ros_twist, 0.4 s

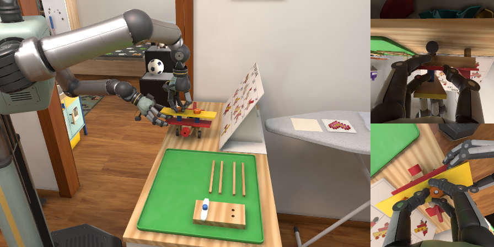R 601 -12 141, -2 0 -100, -58 82 1, 23, tips 0 -13 144, 23 1 142, 0 28 147, -23 4 144. L 551 26 78, 71 -49 -51, 56 83 -1, 48, tips 0 30 145, 23 -10 143, 0 -36 147, -23 -9 142. Base. Camera 290 -1081 659, 26 84 -47, 95 -30 -1

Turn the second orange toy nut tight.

right_twist: {linear: {x: -0.002, y: 0.000, z: 0.000}, angular: {x: -0.02, y: 0.01, z: -1.24}}
right_gripper: {position: 0.009}
right_thumb: {thumb_x: 0.000, thumb_y: 0.000, thumb_z: 0.000}
right_index: {index_x: 0.000, index_y: 0.000, index_z: 0.000}
right_middle: {middle_x: 0.000, middle_y: -0.003, middle_z: 0.000}
right_ring: {ring_x: 0.000, ring_y: 0.002, ring_z: 0.002}
left_twist: {linear: {x: 0.000, y: 0.000, z: 0.000}, angular: {x: 0.00, y: 0.00, z: 0.00}}
left_gripper: {position: 0.033}
left_thumb: {thumb_x: 0.000, thumb_y: 0.000, thumb_z: 0.000}
left_index: {index_x: 0.000, index_y: 0.000, index_z: 0.000}
left_middle: {middle_x: 0.000, middle_y: -0.001, middle_z: 0.003}
left_ring: {ring_x: 0.000, ring_y: -0.004, ring_z: 0.003}
cmd_vel: {linear: {x: 0.000, y: 0.000}, angular: {z: 0.000}}
